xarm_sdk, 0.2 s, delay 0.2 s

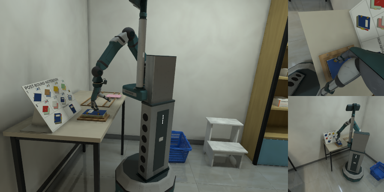R 44 412 101, -13 -59 -80, 18 78 -60, 92, tips 16 -8 124, 21 98 127, 4 101 125. Base. Camera -1003 956 477, 73 -64 -25, -65 -76 6
arm.set_servo_cartesian([43.7, 412.2, 100.8, -143.0, 0.0, 167.3])
arm.set_gripper_position(816)
arm.move_thumb(15.6, -7.7, 124.4)
arm.move_index(20.8, 97.8, 126.6)
arm.move_middle(3.9, 101.2, 125.4)
base.move(0.0, 0.0, 0.0)

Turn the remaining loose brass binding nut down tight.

arm.set_servo_cartesian([75.3, 422.9, 100.5, -143.1, 0.0, 221.1])
arm.set_gripper_position(821)
arm.move_thumb(15.5, -7.8, 124.7)
arm.move_index(21.1, 101.8, 125.3)
arm.move_middle(3.6, 101.5, 125.5)
base.move(0.1, 0.0, 0.0)
